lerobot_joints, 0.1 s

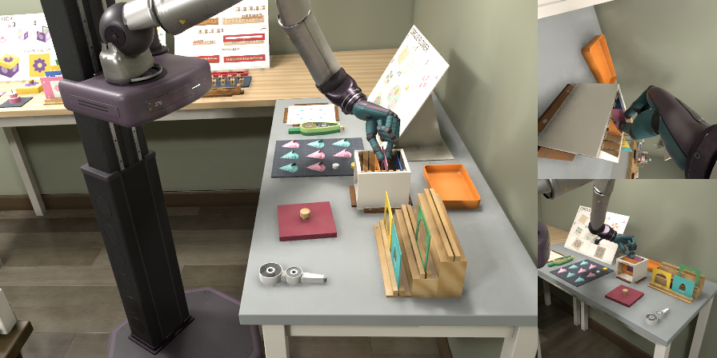R joints -22 72 33 90 55 -74 -92, 564 272 115, 42 -60 -68, 88 46 13, 0, tips 15 35 125, 17 50 125, 6 45 63, -10 43 56, -22 42 51. Torso joints 863. Base. Camera 981 -693 669, -54 67 -50, 81 59 -8
{"j1.pos": -22.0, "j2.pos": 72.3, "j3.pos": 32.5, "j4.pos": 90.3, "j5.pos": 55.0, "j6.pos": -73.7, "j7.pos": -91.7, "grip.pos": 0, "thumb_x.pos": 14.9, "thumb_y.pos": 35.4, "thumb_z.pos": 125.0, "index_x.pos": 16.8, "index_y.pos": 50.3, "index_z.pos": 125.3, "middle_x.pos": 6.3, "middle_y.pos": 45.1, "middle_z.pos": 62.7, "ring_x.pos": -10.0, "ring_y.pos": 43.3, "ring_z.pos": 55.8, "little_x.pos": -22.0, "little_y.pos": 41.8, "little_z.pos": 50.5, "t1.pos": 863.1, "forward.pos": 0.0, "left.pos": 0.0, "turn_left.pos": 0.0}

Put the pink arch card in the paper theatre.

{"j1.pos": -22.0, "j2.pos": 72.2, "j3.pos": 32.5, "j4.pos": 90.3, "j5.pos": 55.0, "j6.pos": -73.7, "j7.pos": -91.7, "grip.pos": 12, "thumb_x.pos": 14.9, "thumb_y.pos": 25.4, "thumb_z.pos": 124.0, "index_x.pos": 14.8, "index_y.pos": 67.3, "index_z.pos": 125.3, "middle_x.pos": 6.3, "middle_y.pos": 44.1, "middle_z.pos": 67.7, "ring_x.pos": -10.0, "ring_y.pos": 41.3, "ring_z.pos": 59.8, "little_x.pos": -22.0, "little_y.pos": 39.8, "little_z.pos": 54.5, "t1.pos": 863.1, "forward.pos": 0.0, "left.pos": 0.1, "turn_left.pos": 0.0}
